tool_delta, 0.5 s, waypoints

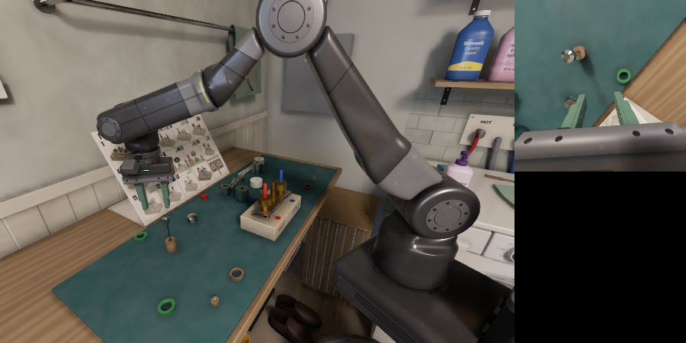R -265 335 522, 1 100 0, -98 0 -18, 43. Base. Camera 441, 0 42 91, 100 0 0

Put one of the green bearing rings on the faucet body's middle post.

R509553551500500492500
